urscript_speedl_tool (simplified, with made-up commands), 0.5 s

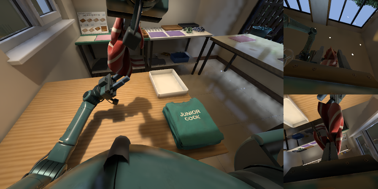R -36 69 336, -28 56 78, -96 -15 -23, 2. L -67 251 354, 83 -54 14, -17 -1 99, 44. Base. Head -10 46. Camera 1316, 0 72 69, 100 0 0

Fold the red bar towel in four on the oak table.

right: speedl(in_tool([0.000, 0.000, 0.000, 0.00, 0.00, 0.00]), a=5)
right: rq_move(255)
left: speedl(in_tool([-0.002, -0.001, 0.009, 0.00, 0.00, 0.01]), a=5)
left: rq_move(175)
set_base([0.000, 0.000, 0.000])
set_head([0.00, 0.00])
